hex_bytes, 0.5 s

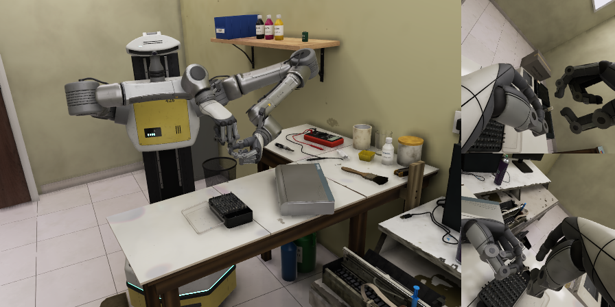R -40 415 1152, 0 100 0, 69 0 -73, 5, tips 17 35 122, 19 67 124, 7 47 80, -11 43 71. L -30 449 1170, -93 1 -38, -36 -29 88, 0, tips 19 -45 123, 20 -57 124, 7 -48 69, -11 -45 61. Base. Camera 649, -2 36 93, 100 6 0

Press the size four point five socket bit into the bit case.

82D7E08897EF81381DF3180080080080080080080080080080080080080480A800800800800FFF800800800800800800800800800800800800800800800
